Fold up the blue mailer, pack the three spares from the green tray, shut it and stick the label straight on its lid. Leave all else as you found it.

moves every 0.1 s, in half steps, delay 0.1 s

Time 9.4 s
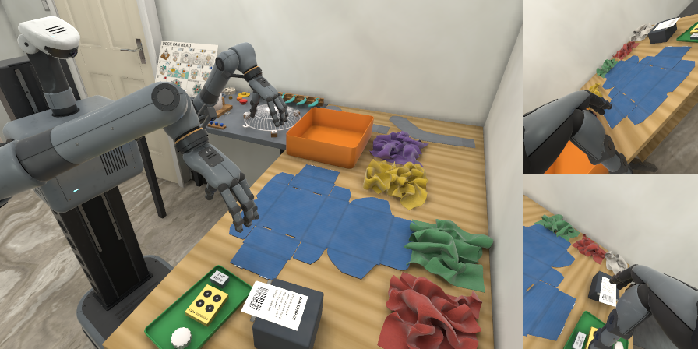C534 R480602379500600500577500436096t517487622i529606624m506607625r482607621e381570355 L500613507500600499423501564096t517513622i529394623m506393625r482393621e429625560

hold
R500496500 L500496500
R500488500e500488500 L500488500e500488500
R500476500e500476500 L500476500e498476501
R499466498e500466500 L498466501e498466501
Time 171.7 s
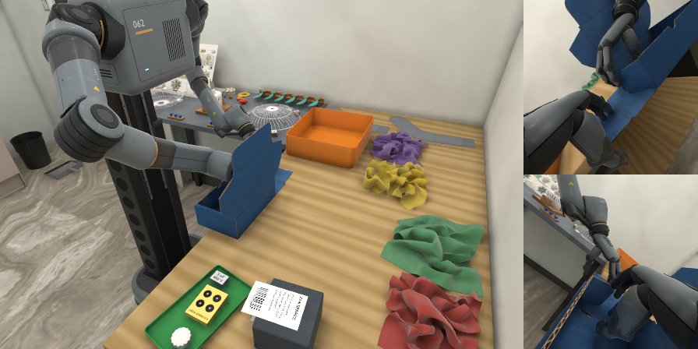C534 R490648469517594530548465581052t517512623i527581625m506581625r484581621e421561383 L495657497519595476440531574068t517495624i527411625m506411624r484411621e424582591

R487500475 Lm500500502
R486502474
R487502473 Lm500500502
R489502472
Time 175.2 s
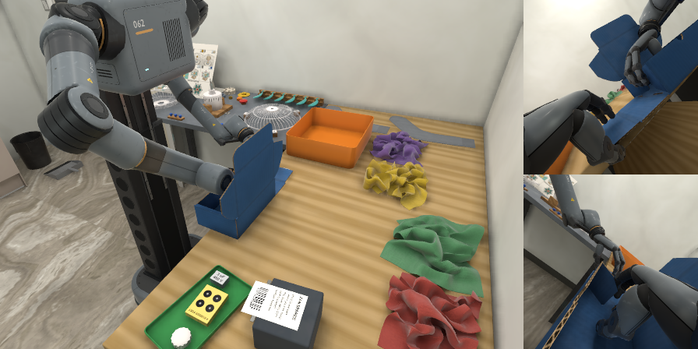C534 R484651458517594529548467581051t517513623i527581625m506581625r484581621e419554379 L499653496537579452450561562052t517488624i527419625m506419624r484419621e407586572

Rr500499499 L499432489500520500500t499500500
L495434482500528500500t499499500
Rt499495500 L489440476500534500500
L486444471500536500500t498498500
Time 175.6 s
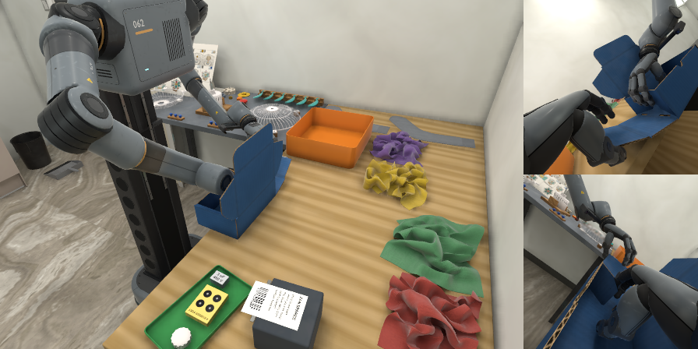C534 R484651458517594529548467581051t517513623i527581625m506581625r484581621e419554379 L497640493529579447461561569054t518489624i527419625m506419624r484419621e415581587

L485444465501538502500t498497500
Rt499496501 L481446456501538502500
L475450450503538501500
L468456442505538502500t500497500
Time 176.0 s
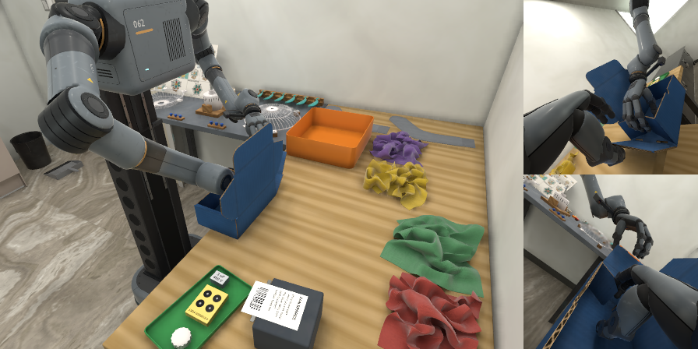C534 R484651458517594529548467581052t517513623i527581625m506581625r484581621e419554379 L491628485513580441482560578053t516488624i527419625m506419624r484419621e437575600

Ri500501500r500500501 L466462437505536502500t501498500r500502500
Rt499495500 L466474437505532502500t501498500r500501500
L467482440507528501500
Rr500499500 L476490452509518500500t502498500
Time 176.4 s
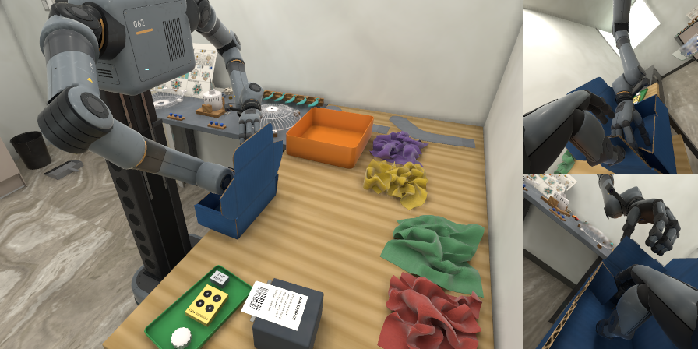C534 R484651458517594529548467581052t517513624i527581625m506581625r484582621e419554379 L482621472497583444503556583053t516488624i527419625m506419624r484420621e465570600

Ri500499500 L486496466507510501500
L493498483t501497500
L502500499501500502500t501498500r500499500
L513502520496492500500
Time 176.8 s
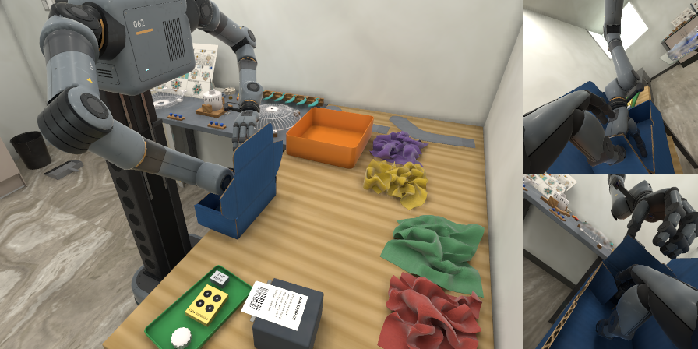C534 R484651458517594529548466581051t517513624i527581625m506580624r484581621e419554379 L479620466493585448509552585052t517488624i527419625m506419624r484420621e481566595

L525508541491484500500t501498500e403524535
Rm500501500r500499499 L532516558491476500500e372528536
L538524566491470500500
Rt499495500 L535534565493468499500
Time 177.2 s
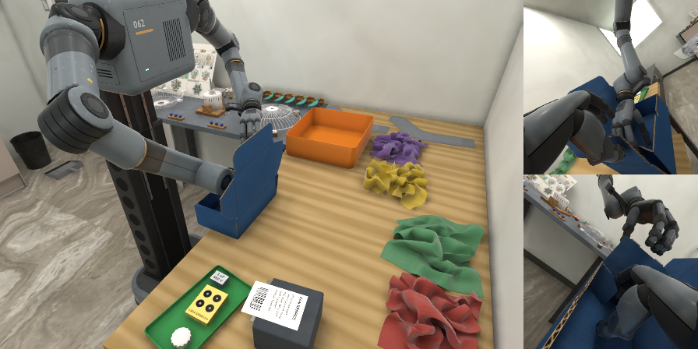C534 R484651458517594529548467581052t517513624i527581625m506581624r484581621e419554379 L485622476501582443497557582051t517486624i527419625m506419624r484419621e464570601

R499508498 L527540563495470498500t500500499
R499482498 L508536561496474497500t500501500
R498454496 L492524557499482498500t500504500i500498500m500498500r500498500
R501432497t500501500 L481498549503498501500t499505500i500496500m500496500r500496500
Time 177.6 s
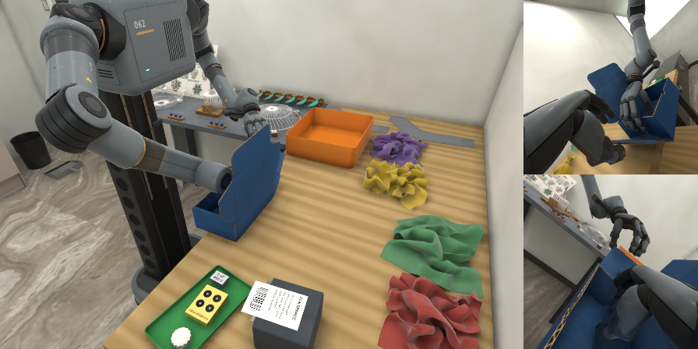C534 R484649458517594529548466581056t516509624i527581625m506581624r484581620e418553379 L490629489513580441480560577051t517486623i527419625m506419624r484419621e436573602

R499432498500502500500i500497500m500497500r500498501 L483476544505514502500
R499446498499508503500t501505500i500495500m500495500r500495501 L499466539510524501500
R497464495500516504500t501505500 L517464536512532500500
R494484489498524505500t500505500i500495500m500495500r500495500 L523462533514534501500
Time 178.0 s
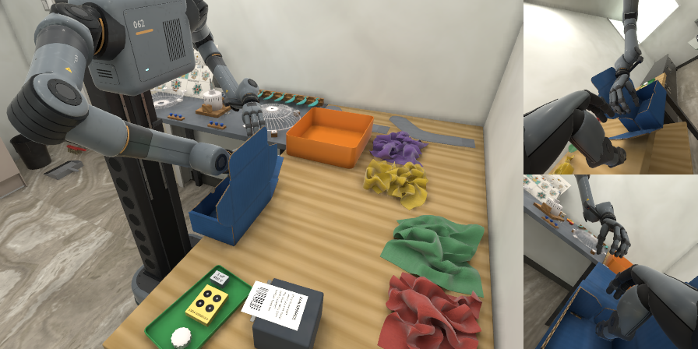C534 R483635458517594528551467579050t517512624i526577625m506578624r485578621e412547375 L488624499506583444490556582059t517491623i527416625m506415624r484415621e437563608

R490496482498532508500t500505500i500495500m500495500r500495500 L523464530514534501500
R486500478498536508500t500505500i500495500m500495500r501494500 L528476519510534497500
R487500480497536506500t500505500i500495500m500495500r500495500 L541492505506534494500
R490502482495536507500t500505500i500495500m500495500r501494500 L560516485503534489500
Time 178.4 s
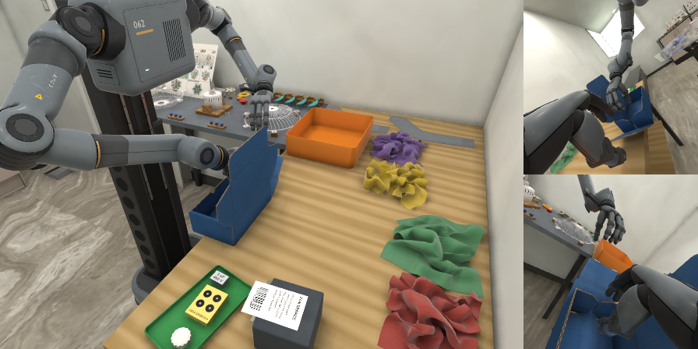C534 R481634453518596523571472565038t517517624i526572625m506572624r485571621e391560378 L493619504494587452513549586059t517491623i527415625m506415624r484415621e457549612

R493502483497534506500t500505500i500495500m500495500r501494500 L573534467500532487500
R492504481498534508500t500505500i500495500m500495500r501494500 L579542457494532485500e576576438
R490502482498534508500t500505500i500495500m500495500r501494500 L574540455494530485500e567572434
R490500482495536507500t500505500i500495500m500495500r501494500 L543524470497520490500
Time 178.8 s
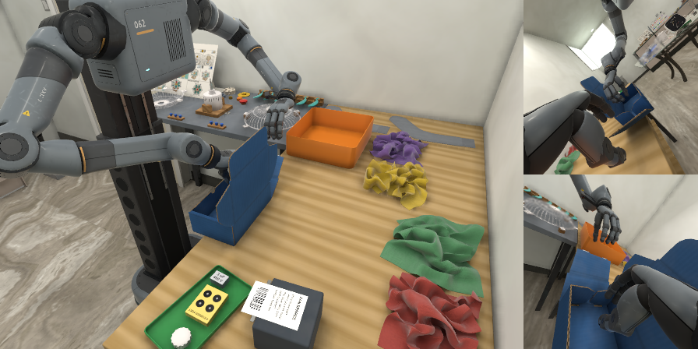C534 R479634449516597516587478545027t517523624i525566625m506566625r486564621e376571386 L508626497490587452539548579059t517491623i527415625m506415624r484415621e475559603

R489500483495536507500t500505500i500495500m500495500r501494500
R490500485497534506500t500505500i500495500m500495500r501494500 L500500500
R491500487498534508500t500506500i499495500m500495500r501494500
R491500484496534509500t500506500i499495500m500495500r501494499
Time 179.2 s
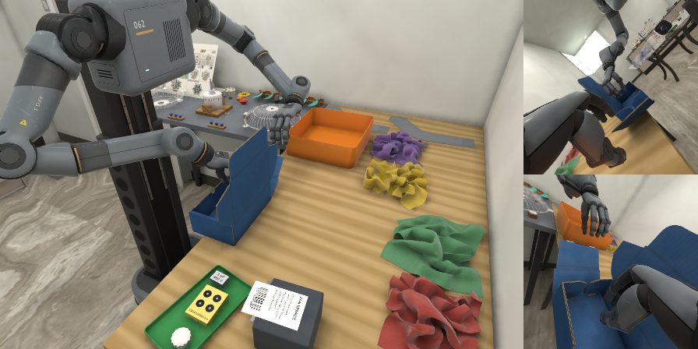C534 R477634445514599509597484520015t517529624i525560625m506560625r487557621e367579396 L511628495490587452545547576059t516491623i527415625m506415624r484415621e480564597

R492502481496534509500t500506500i499494500m500495500
R492502481498534508500t500506500i499494500m500495500
R490500482497534506500t500506500m500495500r500499500
R490500485495534507500t500506500
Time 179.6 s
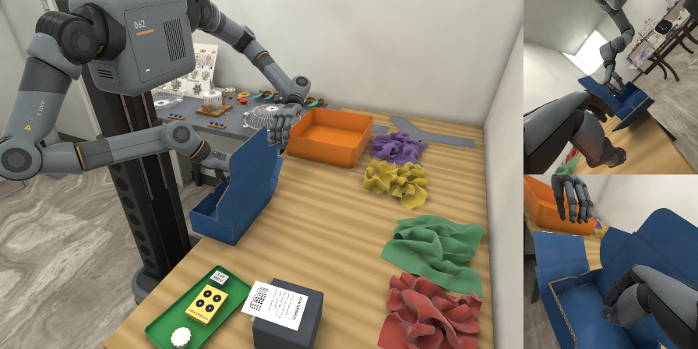C534 R475635441509599505599491495002t517536624i524553625m506554625r487552621e363585405 L511628494490587452545547576059t516491623i527415625m506415624r484415621e480564597

R491504484496534509500t500506500
R494514485497528506500t500505498i500496498m500498499
R496528489497520506500t501510497i499494498m500497499 L500500500
R497544495497512504500t501508497
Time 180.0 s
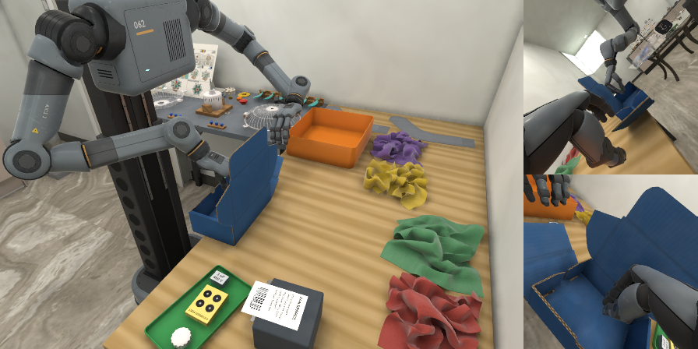C534 R473637437505600501596496472000t517540624i524552625m506551624r487552621e361590414 L511628495490587452545547576059t516491623i527415625m506415624r484415621e480564597

R497558499498506501500t501504499i500497499m500499500
R498566501500502500500t501502499i500498499
R500564500
R500540500t501503499
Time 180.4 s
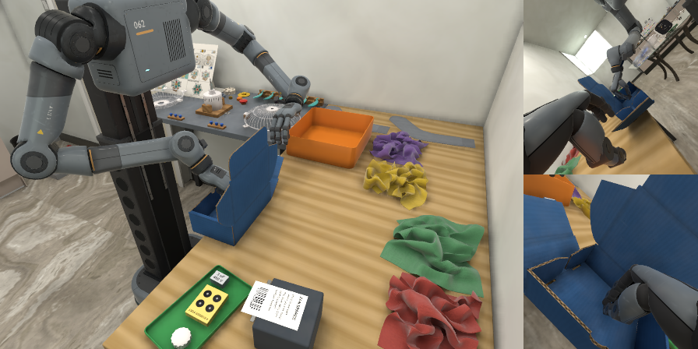C534 R473649437503600500595497468000t517540624i524552625m506551625r487552621e362592418 L511628495490587452545547576059t516491623i527415625m506415624r484415621e480564597

R500512500t501504499i500497499
hold
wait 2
R500502500
R498506496
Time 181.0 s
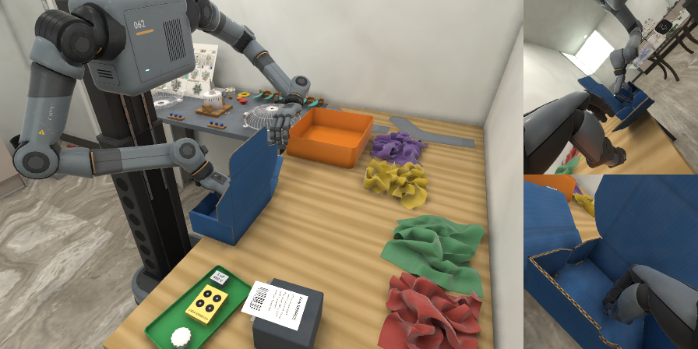C534 R473653437503600500595497468000t517541624i524552625m506551625r487552621e362592419 L511628495490587452545547576059t516491623i527415625m506415624r484415621e480564597

R497510495
R496514493
R496514493
R496518493t501510497i499494498m500498499
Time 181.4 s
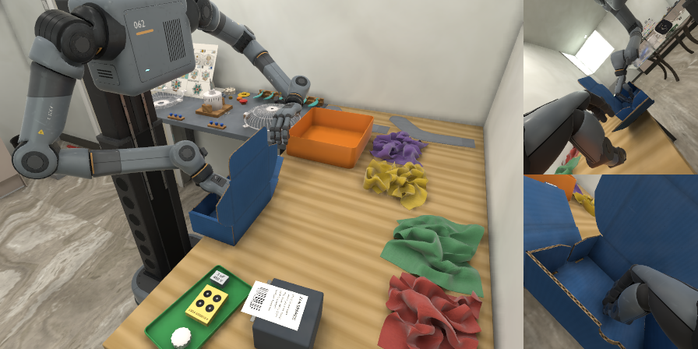C534 R472654436504600500595496468000t517541623i524552625m506551625r487552621e362592419 L511628495490587452545547576059t516491623i527415625m506415624r484415621e480564597

Rt501516494i499490496m500496498
Rt501517492m500495497
R499516494t501514494i499491496m500496498
Rt502515493i499491496m500496498
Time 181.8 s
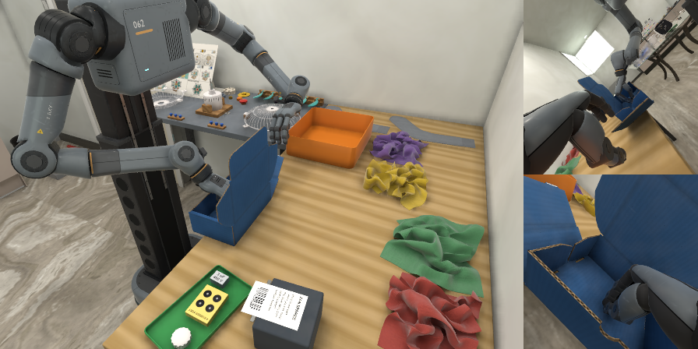C534 R472654436504600500595496468000t517543623i524551625m506549624r487552621e361592419 L511628495490587452545547576059t516491623i527415625m506415624r484415621e480564597

R499514494i499491496
hold
Rt502516494i499490496
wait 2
L492532518500496500500
L482562535500492500500
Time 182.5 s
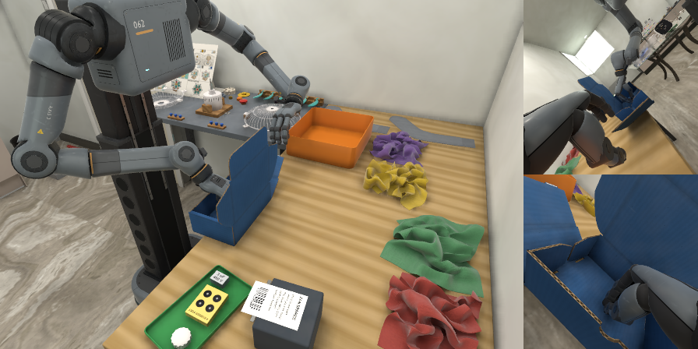C534 R472654436504600500595496468000t516543622i524551625m506549624r487552621e361592419 L511629495491587451545547576059t516491623i527415625m506415624r484415621e480564597

L484574525
L491564500500498500500
L489538476498500501500
L483508461495500503500
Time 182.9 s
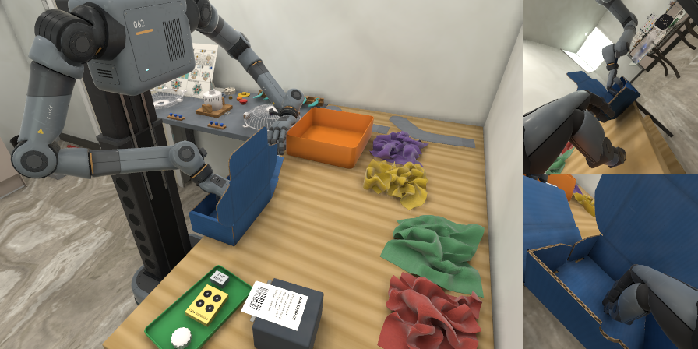C534 R472654436504600500595496468000t516543623i524551625m506549624r487552621e361592419 L507643499492587451542548577059t516491623i527415625m506415624r484415621e475570596

L480488454491500505500
L478480451489500506500
L478478451492498507500
L475480450492500507500
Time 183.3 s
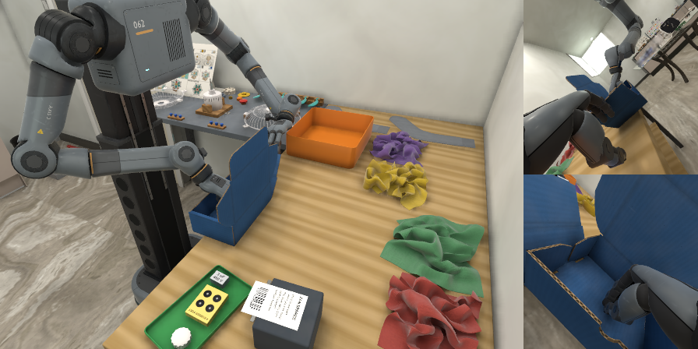C534 R472654436504600500595496468000t516543623i524551625m506549624r487552621e361592419 L503640489489583445540554574059t516491623i527415625m506415624r484415621e474574593

R497516495 L477484453489500506500
L478486455488500507500
L479488457488500507500
L482492459488500507500
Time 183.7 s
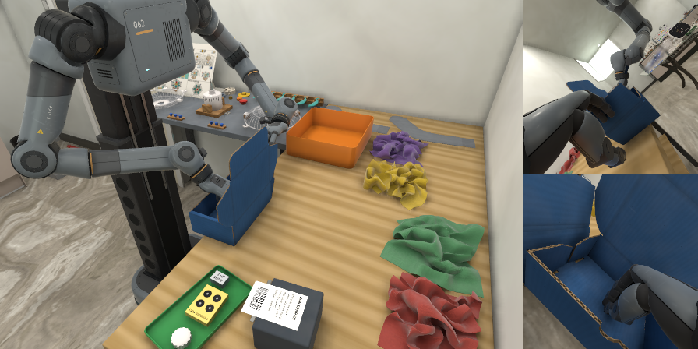C534 R472654436504600500595496468000t516543622i524551625m506549624r487552621e361592419 L497636479485577439537562569059t516491623i527415625m506415624r484415621e473578590

L484496463488500507500
L484498466489500506500m500500501
L484500466491500505500
L484502466
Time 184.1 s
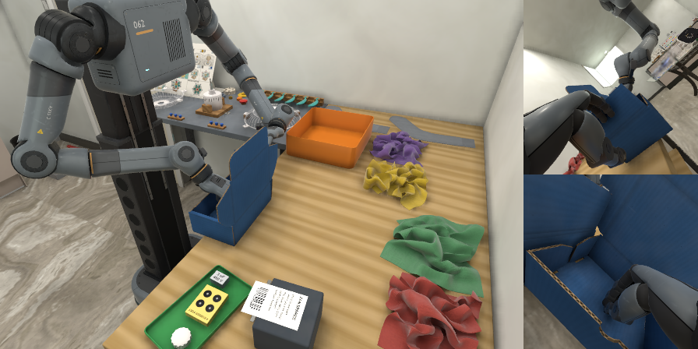C534 R472654436504600500595496468000t516543622i524551625m506549624r487552621e361592419 L493634471482571432534570564059t516491623i527416625m506415625r484415621e471583586

L483502464
L483504464m500500499
L484510463504500498500
L484514463509500495500r500501500
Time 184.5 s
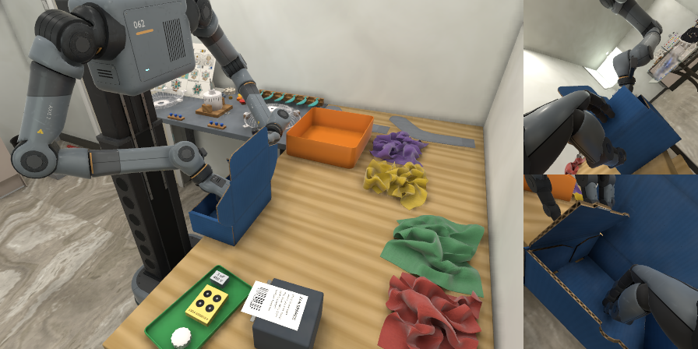C534 R472654436504600500595496468000t516543622i524551625m506549624r487552621e361592419 L489635464481570431533570563058t516491623i527418625m506415625r484415621e471586582

L485518465514498492500
L488522470519500489500t500498500i500499500m500502500r500502500
L491524475527500487500e538486491
R499516494 L493522479532500483500t500496500i500503500m500502500r500503500
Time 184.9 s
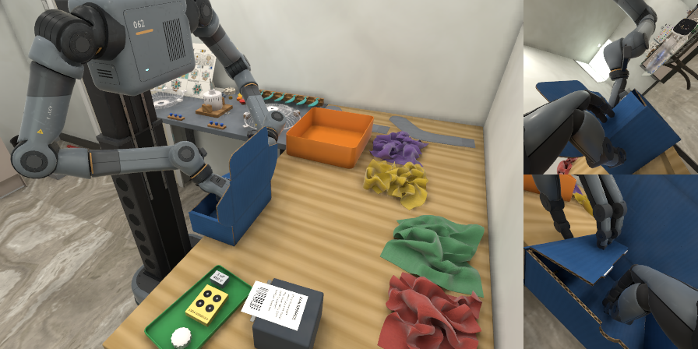C534 R472654436504600500595496468000t516543622i524551625m506549624r487552621e361592419 L486639458486579440538560570058t516490623i527416625m506416624r484416621e475587579

L496518484532500483500t500496500i500502500r500503500
L500516488532500483500t501493500i500504500m500501500r500505500
L501514490532498483500
L501514490529498482500t500494500i500504500m500502500r500504500
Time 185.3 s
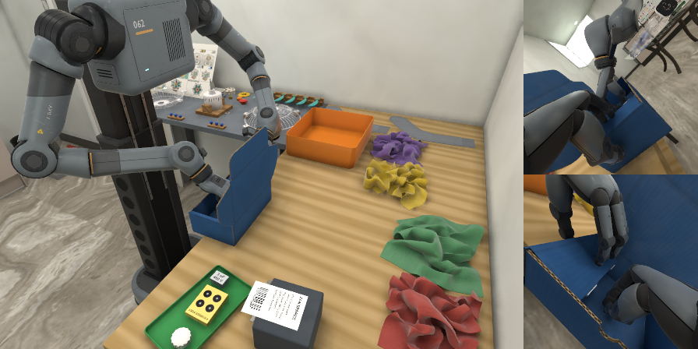C534 R472654436504600500595496468000t516543622i524551625m506549624r487552621e361592419 L484644456498592461545536582050t517485623i527419624m506418624r484420621e489579575

L502514492523500483500t500495500i500504500m500503500r500504500
L500512496518500483500i500504500m500503500e560446451
L499512498514498483500t500496500i500504500m500503500r500503500
L500514500512498484500t500496500i500504500m500503500r500503500
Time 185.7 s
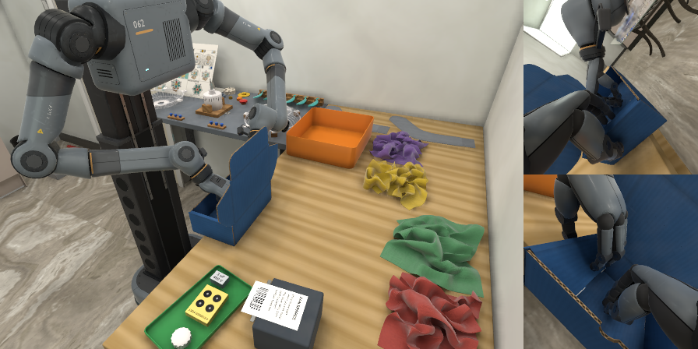C534 R472654436504600500595496468000t516543622i524551625m506549624r487552621e361592419 L484646456512596476548516586043t517481623i526422624m506420624r485425621e506565565

L498516501511500483500t500496500m500503500r500503500
L499516503510500481500t501495499i500503500m500503500r500503500
L499516503506500478500i500503500m500503500r500503500
L498516505503500476500t501496500i500504500m500503500r500503500e461544521
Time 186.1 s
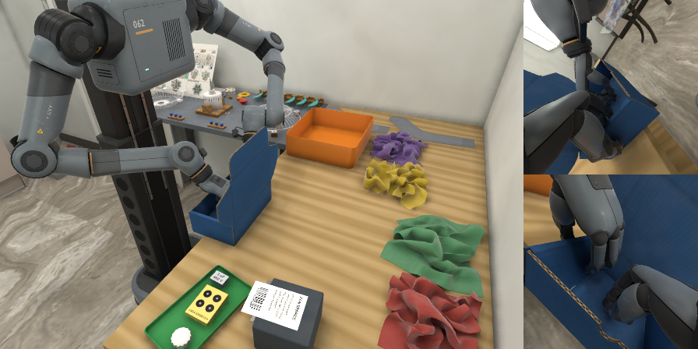C534 R472654436504600500595496468000t516543622i524551625m506549624r487552621e361592419 L484649457525595482548503588036t517477623i526425624m506424624r485428621e507566563

L499514507496500472500t500497500i500504500e447552531
L499512507493500470500t500496500i500504500m500502500r500502500e438550536
L499510507490502474500t500496499i500505499m500503499r500503500e438542536
L502508508489502481500t500495499e443532533
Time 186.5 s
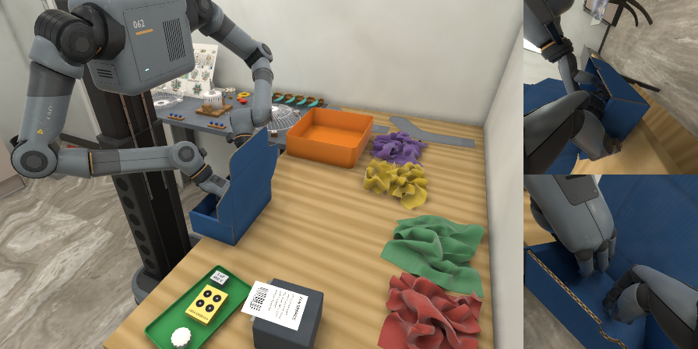C534 R472654436504600501595496468000t516543622i524551625m506549624r487552621e361592419 L485651458544587478548498588029t517473623i526428624m506427624r485431621e496576569

L504506507490500490500t500495499i500505499m500503500r500502500e458518527
L505504504494500497500t500495499i500506499m500503500e479506516
Lt500495499i499507499r500501500e496502505
Lt500495499i499509499m500503500r500502500
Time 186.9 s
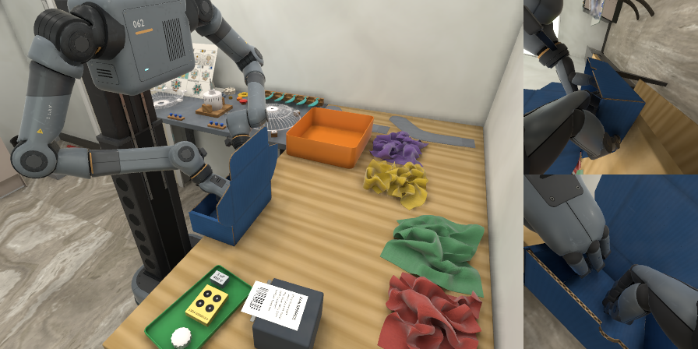C534 R472654436504600501595496468000t516543622i524551625m506549624r487552621e361592419 L485651459549583473548501588023t517469622i526428624m506430624r486433621e488580575

L502502499500500500500t501494499i499510499
Lt501493498i499511498m500503499
L504502498t501490498i499512498m500504499r500502500
Lt501489497
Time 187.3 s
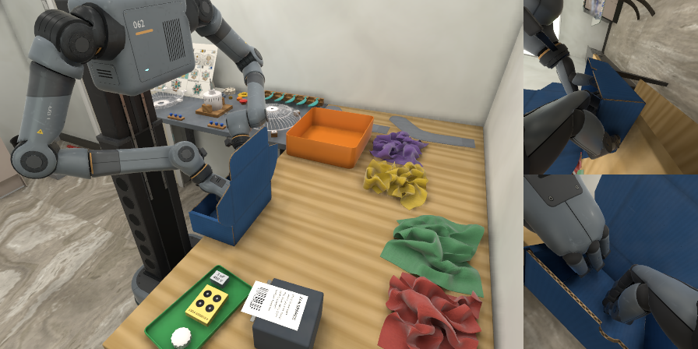C534 R472654436504600501595496468000t516543622i524551625m506549624r487552621e361592419 L485651459549582472547501588021t517468622i526430625m506432624r486435621e487581575

Lt501488496i499512497
Lt501486495i499513497m500504499r500502500
L507502501496500500500t502485495
L511502503488500500500t502484495i499514497e480502518
L512502505484498500500t502484495m500505499r500503499e473504522
